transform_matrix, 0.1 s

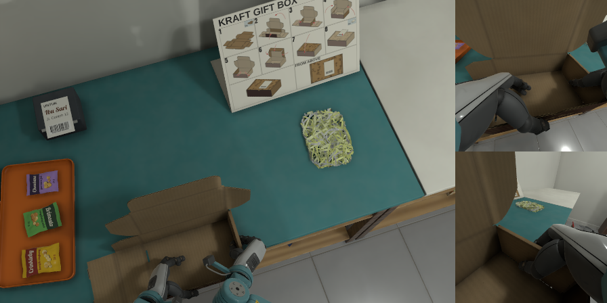R 444 -134 21, 57 12 -82, 23 -97 2, 4, tips 18 28 124, 21 48 125, 7 46 125. L 388 28 40, -13 -64 -76, -96 -10 24, 84, tips 18 -6 124, 21 -106 124, 1 -105 126. Base. Camera 185 -13 1338, 36 -12 -93, -30 -95 0
right matrix: 0.793 0.227 0.565 0.444 0.195 -0.974 0.117 -0.134 0.577 0.018 -0.817 0.021; gripper: 0.004; thumb: 0.018 0.028 0.124; index: 0.021 0.048 0.125; middle: 0.007 0.046 0.125
left matrix: 0.231 -0.965 -0.127 0.388 -0.761 -0.098 -0.641 0.028 0.606 0.245 -0.757 0.040; gripper: 0.084; thumb: 0.018 -0.006 0.124; index: 0.021 -0.106 0.124; middle: 0.001 -0.105 0.126
base: 0.000 0.000 0.000

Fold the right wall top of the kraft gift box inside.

right matrix: 0.792 0.233 0.565 0.444 0.195 -0.972 0.128 -0.133 0.579 0.009 -0.815 0.019; gripper: 0.000; thumb: 0.018 0.053 0.116; index: 0.019 0.032 0.117; middle: 0.005 0.037 0.120
left matrix: 0.236 -0.962 -0.138 0.387 -0.763 -0.095 -0.640 0.028 0.602 0.256 -0.756 0.032; thumb: 0.018 -0.007 0.124; middle: 0.000 -0.106 0.126
